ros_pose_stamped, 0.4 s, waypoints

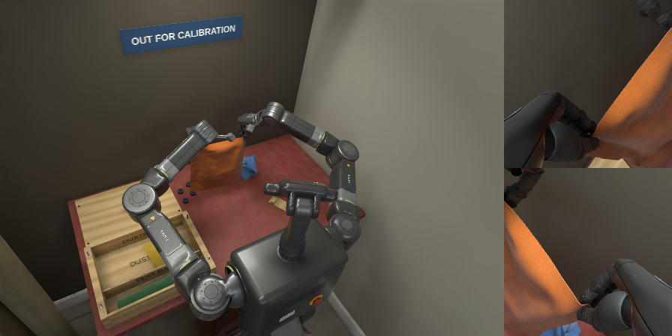R 603 -196 1164, 15 -1 -99, 94 32 14, 0, tips 14 38 126, 24 49 125, 6 50 127, -10 43 56, -22 41 51. L 606 12 1168, 20 13 -97, -93 34 -15, 0, tips 17 -41 125, 25 -51 126, 5 -47 126, -10 -43 56, -22 -42 51. Base. Camera -318 369 2026, 59 -41 -69, -49 -87 9
right_pose: {position: {x: 0.6032, y: -0.1959, z: 1.1635}, orientation: {x: 0.584, y: 0.809, z: 0.041, w: 0.061}}
right_gripper: {position: 0.0000}
right_thumb: {thumb_x: 0.0138, thumb_y: 0.0376, thumb_z: 0.1257}
right_index: {index_x: 0.0242, index_y: 0.0490, index_z: 0.1253}
right_middle: {middle_x: 0.0055, middle_y: 0.0500, middle_z: 0.1271}
right_ring: {ring_x: -0.0099, ring_y: 0.0432, ring_z: 0.0561}
right_little: {little_x: -0.0218, little_y: 0.0415, little_z: 0.0511}
left_pose: {position: {x: 0.6061, y: 0.0119, z: 1.1679}, orientation: {x: -0.576, y: 0.808, z: -0.006, w: 0.120}}
left_gripper: {position: 0.0000}
left_thumb: {thumb_x: 0.0167, thumb_y: -0.0412, thumb_z: 0.1251}
left_index: {index_x: 0.0247, index_y: -0.0513, index_z: 0.1259}
left_middle: {middle_x: 0.0052, middle_y: -0.0475, middle_z: 0.1258}
left_ring: {ring_x: -0.0102, ring_y: -0.0431, ring_z: 0.0560}
left_little: {little_x: -0.0220, little_y: -0.0420, little_z: 0.0509}
base: {forward: 0.0000, left: 0.0000, turn_left: 0.000}

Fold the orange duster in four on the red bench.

right_pose: {position: {x: 0.6075, y: -0.1955, z: 1.1661}, orientation: {x: 0.581, y: 0.810, z: 0.033, w: 0.075}}
right_thumb: {thumb_x: 0.0166, thumb_y: 0.0587, thumb_z: 0.1181}
right_index: {index_x: 0.0221, index_y: 0.0425, index_z: 0.1228}
right_middle: {middle_x: 0.0051, middle_y: 0.0399, middle_z: 0.1215}
right_ring: {ring_x: -0.0101, ring_y: 0.0431, ring_z: 0.0558}
right_little: {little_x: -0.0214, little_y: 0.0414, little_z: 0.0513}
left_pose: {position: {x: 0.6083, y: 0.0125, z: 1.1638}, orientation: {x: -0.574, y: 0.810, z: -0.003, w: 0.120}}
left_thumb: {thumb_x: 0.0165, thumb_y: -0.0586, thumb_z: 0.1186}
left_index: {index_x: 0.0214, index_y: -0.0430, index_z: 0.1229}
left_middle: {middle_x: 0.0050, middle_y: -0.0397, middle_z: 0.1214}
left_ring: {ring_x: -0.0107, ring_y: -0.0426, ring_z: 0.0556}
left_little: {little_x: -0.0214, little_y: -0.0416, little_z: 0.0513}
base: {forward: 0.0001, left: -0.0001, turn_left: 0.000}
